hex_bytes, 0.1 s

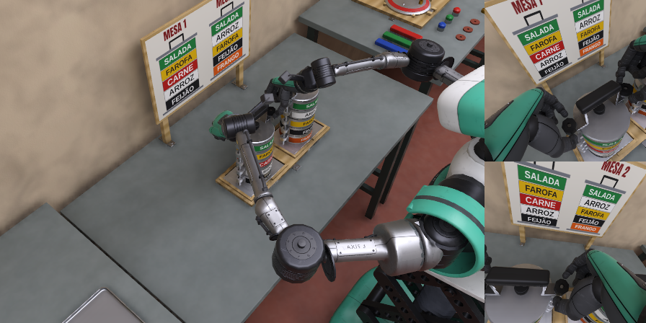R 88 963 1012, -31 94 -16, -46 0 89, 21, tips 16 22 124, 15 71 125, 6 43 73, -10 40 66, -21 39 59. L -9 963 906, 26 94 23, 63 1 -77, 20, tips 16 -22 125, 15 -71 125, 6 -43 74, -10 -41 65, -22 -40 58. Base. Camera 1201, 0 76 65, 100 0 0

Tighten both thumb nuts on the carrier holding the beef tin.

8057FC7FE800800800C84800800800800800800800800800800800800800800800800800800800800800CAC80080080080080080080080080080080C810800800800800800800
